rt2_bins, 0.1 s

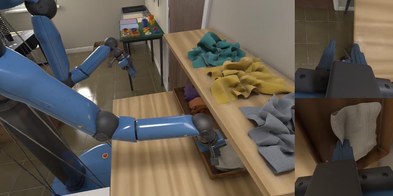R 705 -278 40, 42 0 -91, 91 -1 42, 3. L 420 277 140, 46 -8 -88, -17 -99 0, 37. Base. Camera 416 -601 668, 6 76 -65, 99 -14 -8

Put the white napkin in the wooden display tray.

0 124 128 125 128 133 128 254 128 128 128 128 128 128 154 128 128 128
